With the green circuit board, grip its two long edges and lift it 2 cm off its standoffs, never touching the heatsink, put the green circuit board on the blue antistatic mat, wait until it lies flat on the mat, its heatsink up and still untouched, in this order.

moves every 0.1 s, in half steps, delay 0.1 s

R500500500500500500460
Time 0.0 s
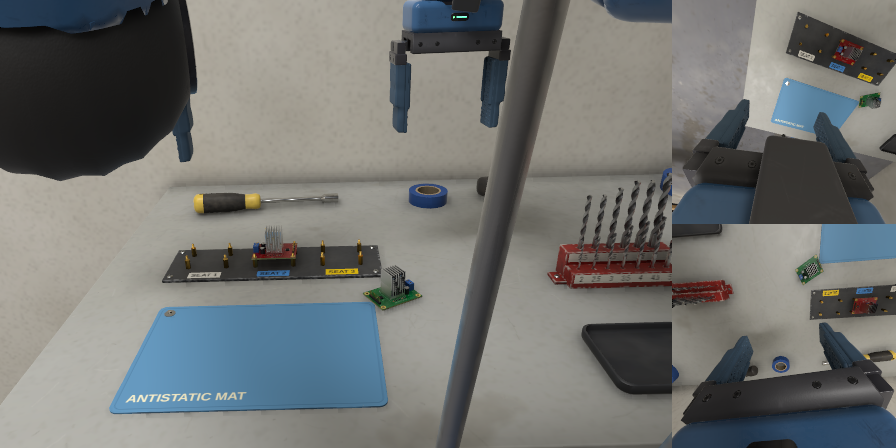C525 R533540397500600500401500486094e572499329 L453540371500600500599500514094e478507299

R496500494500508500460
R490502487500518500460
R482512477500534500500
R472522464500552500460
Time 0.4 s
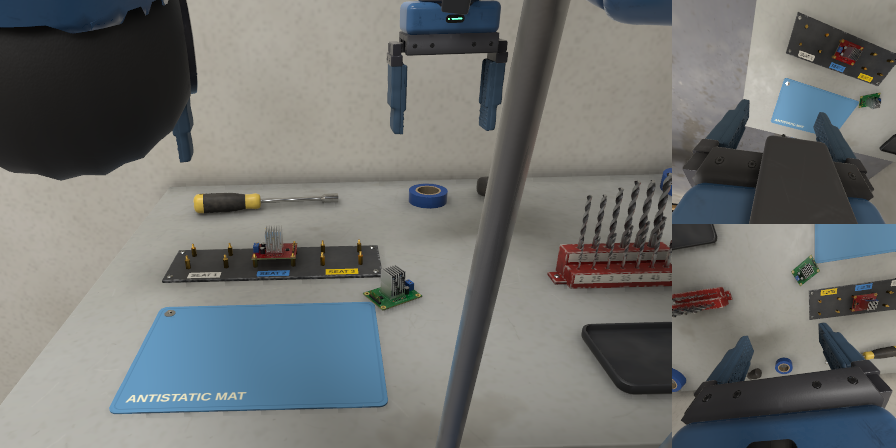C525 R532541395500600500400500496085e572499328 L453540371500600500599500514094e478507299

R462534451500562500472
R456550446502562501500
R456566446500562500500
R462574453499564502500
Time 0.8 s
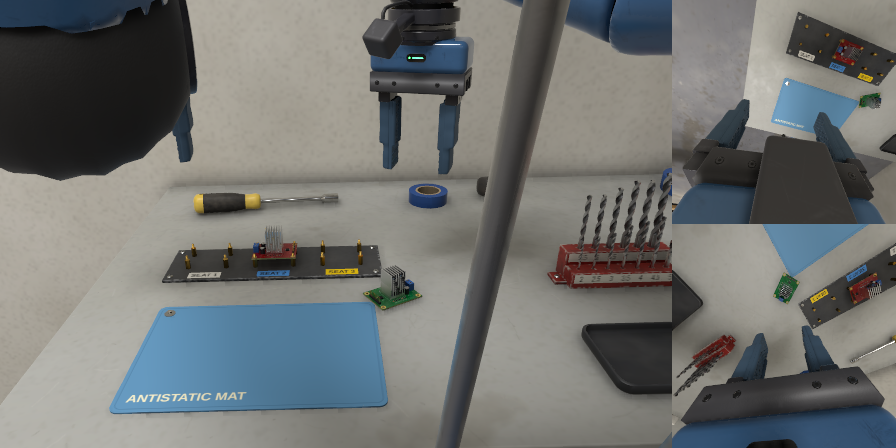C525 R523551384500600500409500541050e571502322 L453540371500600500599500514094e478507299

R472574464501564503500
R484566478502564501500
R491550490500552500500
R497532497499536502500
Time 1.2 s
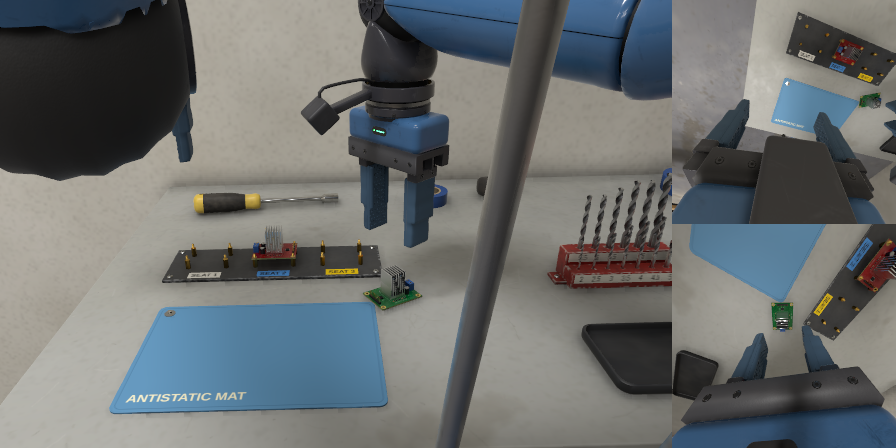C525 R518566377501600500438500579050e570503317 L453540371500600500599500514094e478507299

R498516499499520502500
R500506500
hold
hold
hold
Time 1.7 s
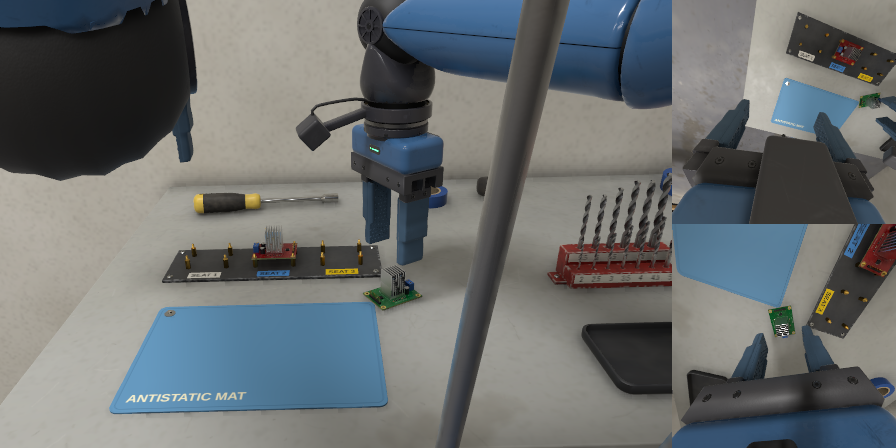C525 R517569377500600500449500586050e570503318 L453540371500600500599500514094e478507299

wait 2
R502510496
R502522494
R500534496
R499540497
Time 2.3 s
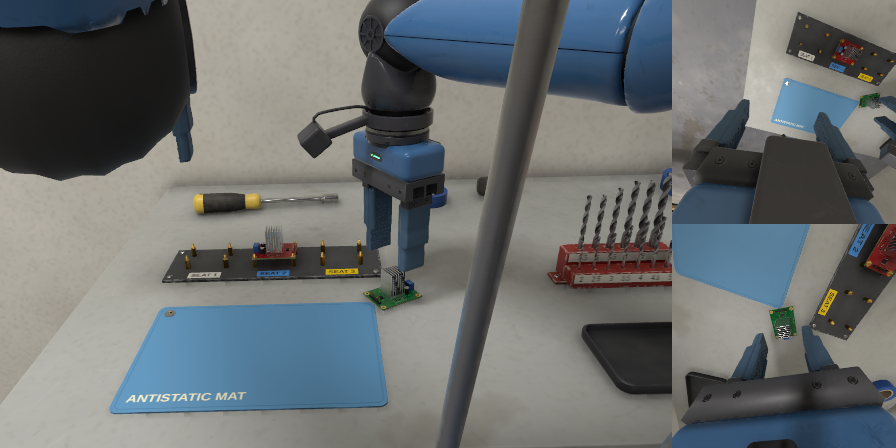C525 R518572377500600500449500586050e570503317 L453540371500600500599500514094e478507299

R500540500502500501500
R500534500
R500526500
R500518500
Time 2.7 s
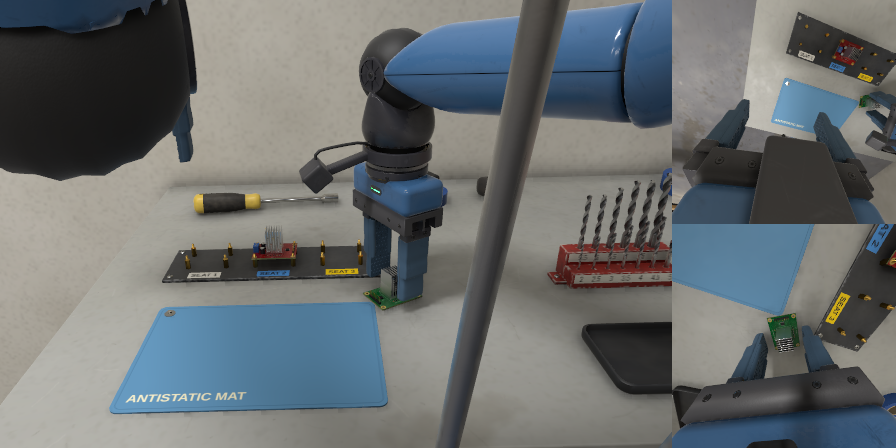C525 R518581376500600500449500586050e569503318 L453540371500600500599500514094e478507299

R500512500
R500508500
hold
hold
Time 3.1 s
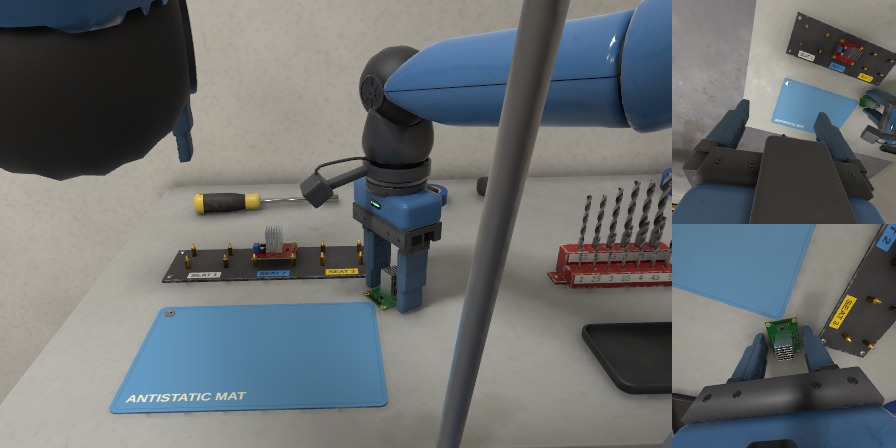C525 R518584377500600500449500586050e569502319 L453540371500600500599500514094e478507299

hold
R501500498500500500493
hold
R500500500
hold
R500500500500500500493
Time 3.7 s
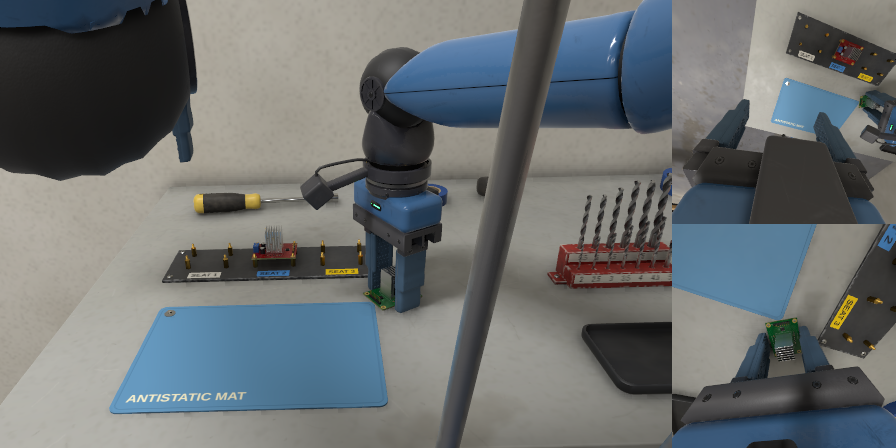C525 R518584376500600500449500586043e569502319 L453540371500600500599500514094e478507299

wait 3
R500500500500500500495
hold
hold
R500496500
R500490500
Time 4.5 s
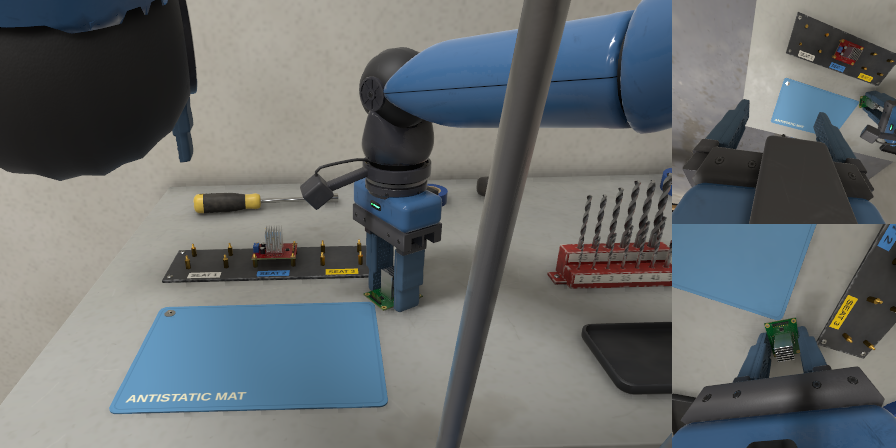C525 R518584376500600500449500586040e569502319 L453540371500600500599500514094e478507299

R500482500
R501474498
R501466498
R500460500
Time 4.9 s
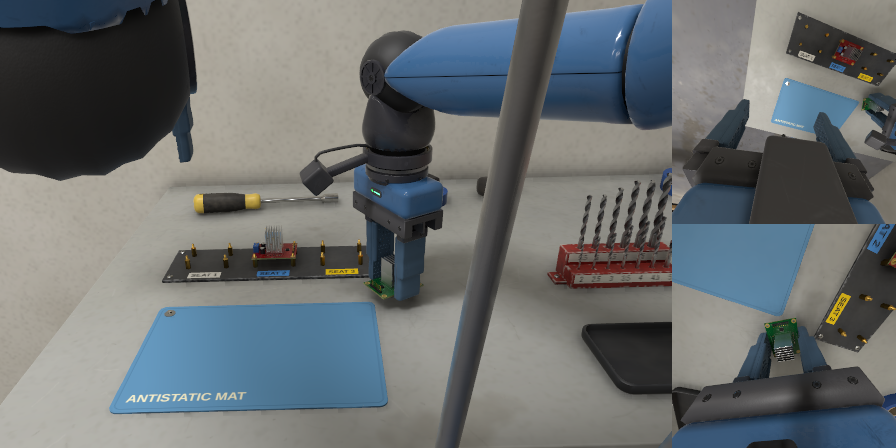C525 R518579376500600500449500586039e569503318 L453540371500600500599500514094e478507299

R500466500
R500476500
R500488500
R500496500
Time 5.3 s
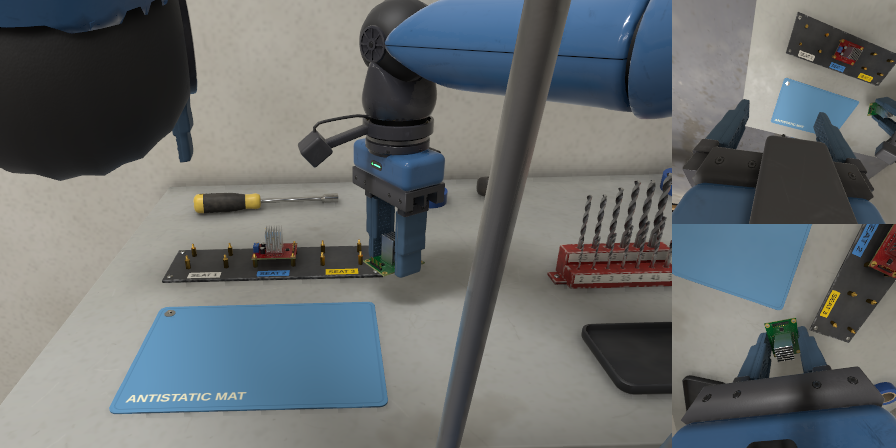C525 R518573376500600500449500586039e570503317 L453540371500600500599500514094e478507299

hold
hold
R492498488
R483498475
R470498454
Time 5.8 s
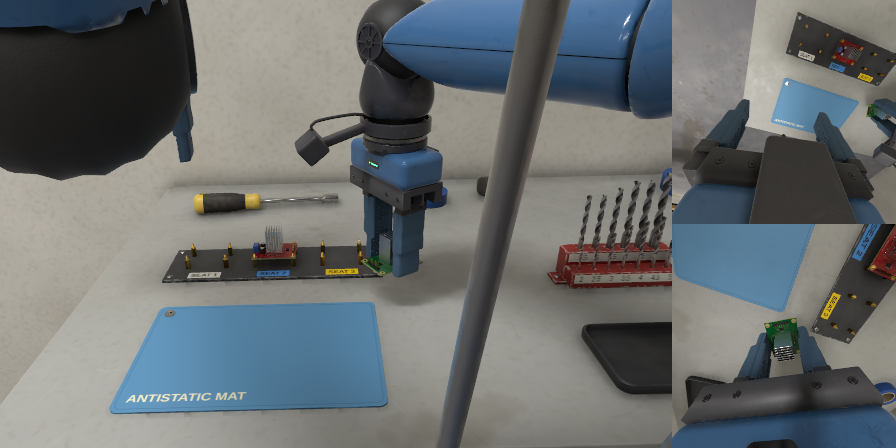C525 R516573375500600500449500586039e570503317 L453540371500600500599500514094e478507299

R457498438
R454502434
R455508437
R461516444
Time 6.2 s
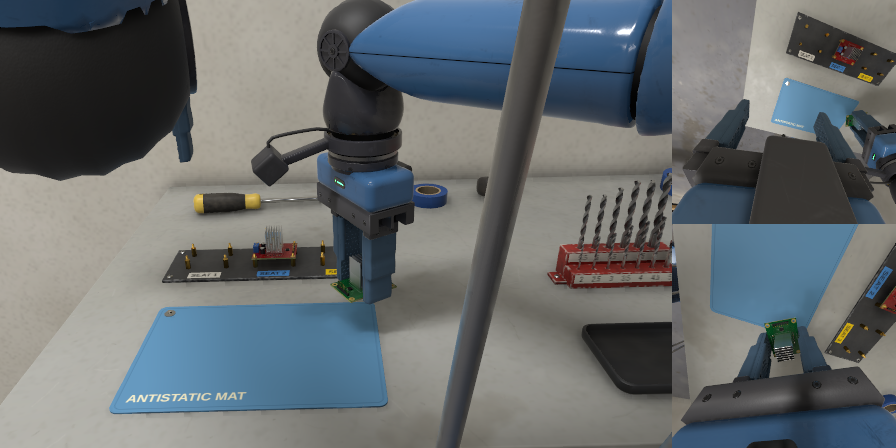C525 R507573362500600501449500586039e569504312 L453540371500600500599500514094e478507299

R468522453
R478528466
R484530476
R489528484
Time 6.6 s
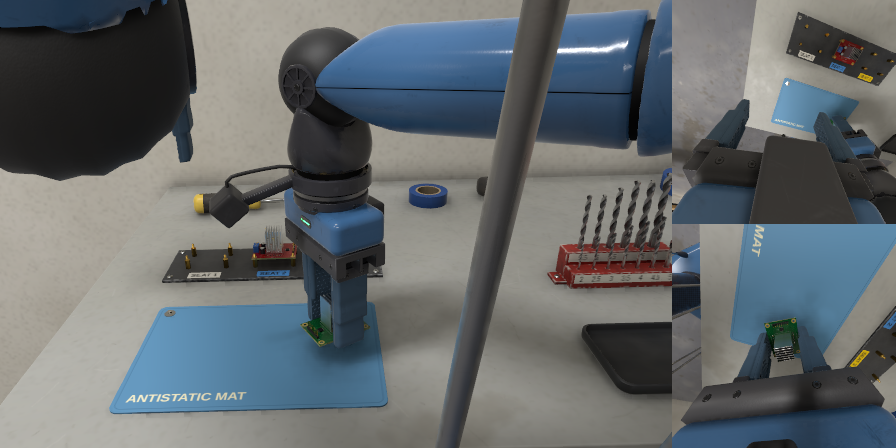C525 R501579352500600500449500586039e567504309 L453540371500600500599500514094e478507299

R494524493
R499518497
R500510500
R500504500
